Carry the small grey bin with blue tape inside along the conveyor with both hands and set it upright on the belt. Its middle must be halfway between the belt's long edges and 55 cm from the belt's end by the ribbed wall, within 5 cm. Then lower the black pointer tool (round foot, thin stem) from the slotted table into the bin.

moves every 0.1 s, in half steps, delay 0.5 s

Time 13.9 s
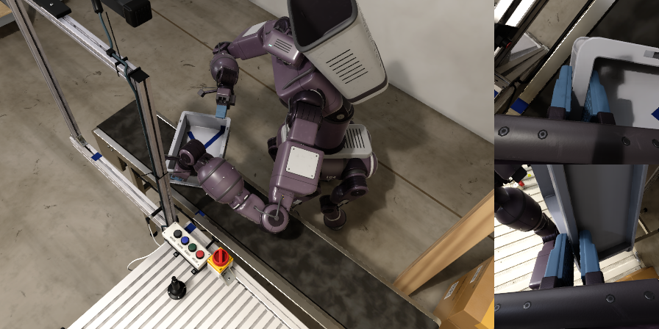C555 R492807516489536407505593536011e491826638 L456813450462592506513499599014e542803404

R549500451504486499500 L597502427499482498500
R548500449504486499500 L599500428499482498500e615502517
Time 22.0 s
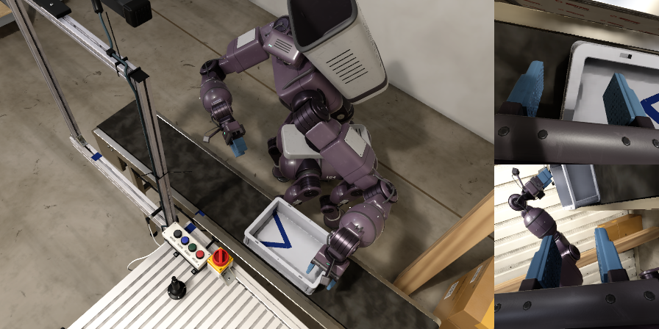C555 R514806474544532416486595528040e480817594 L575810359476593471423500564070e638804432

L385480503
L381488505
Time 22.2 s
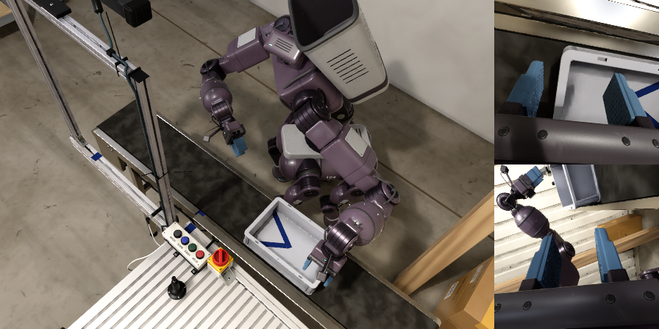C555 R514806474544532416486595528040e480817594 L570804359476593471423500564070e637802429

L381492505
L381498505497500502500e417484455
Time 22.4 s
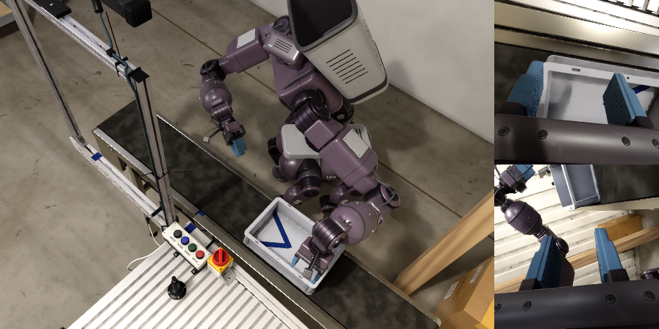C555 R514806474544532416486595528040e480817594 L556799359476593471423500564070e631793419

L380502504493498505500e419492462
L379506502490498507500
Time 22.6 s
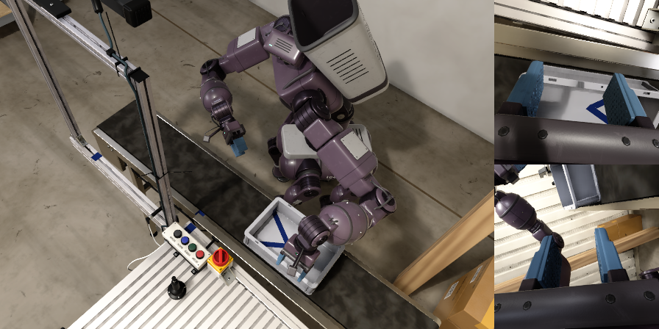C555 R514806474544532416486595528040e480817594 L544797359476593471423500564070e624790412

L382506502490498510500
L382510502490498510500
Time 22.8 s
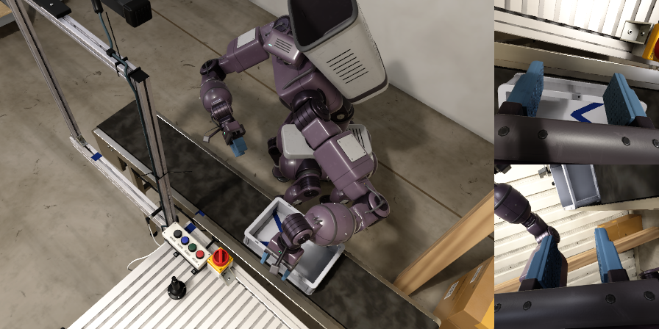C555 R514806474544532416486595528040e480817594 L535796360476593471423500564070e620789409

L382514502489496508500
L382516502489496508500
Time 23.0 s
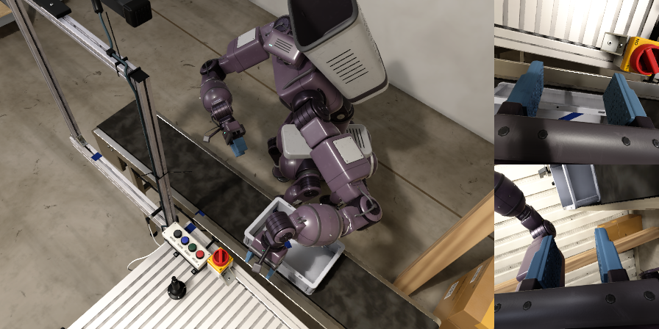C555 R514806474544532416486595528040e480817594 L523796360476592470423500564070e612787404

L383516504490498510500
L389516502491498509500
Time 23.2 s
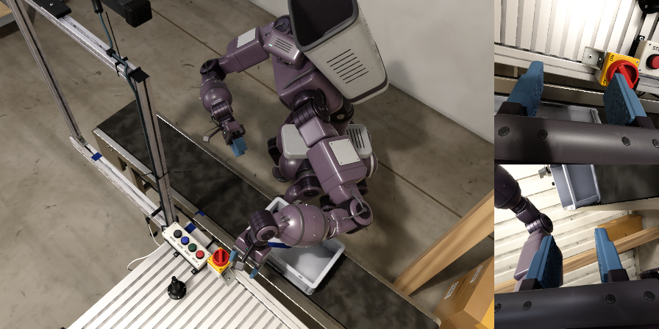C555 R514806474544532416486595528040e480817594 L511797361474591467422500563070e603786401

L401514501492498506500
L423510502493500505500
